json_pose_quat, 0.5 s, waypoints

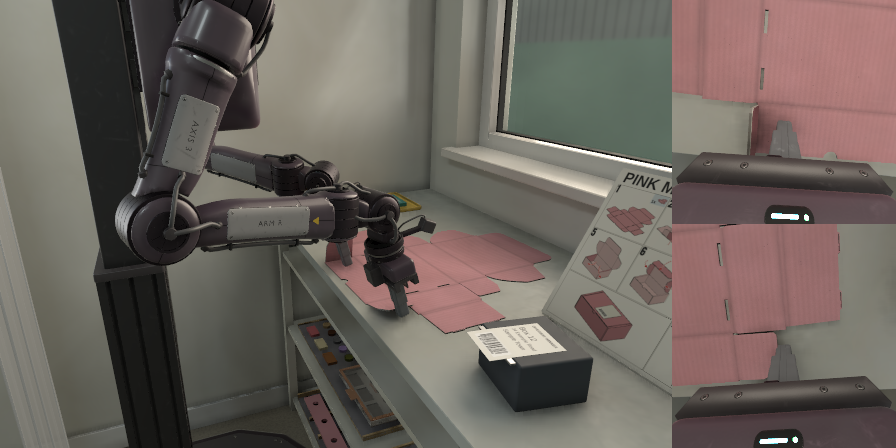R 349 -187 19, 26 0 -97, 4 -100 1, 0. L 339 76 17, 26 2 -97, 4 -100 -1, 0. Base. Camera -40 -933 477, 31 89 -32, 94 -34 -3
{"right": {"position": [0.349, -0.187, 0.019], "rotation": [0.002, 0.991, 0.019, 0.131], "gripper": 0.000}, "left": {"position": [0.339, 0.076, 0.017], "rotation": [0.005, -0.991, -0.021, -0.131], "gripper": 0.000}, "base": [0.000, 0.000, 0.000]}

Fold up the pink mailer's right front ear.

{"right": {"position": [0.349, -0.166, 0.053], "rotation": [-0.002, 0.991, 0.020, 0.131]}, "left": {"position": [0.339, 0.076, 0.012], "rotation": [0.004, -0.991, -0.020, -0.130]}}
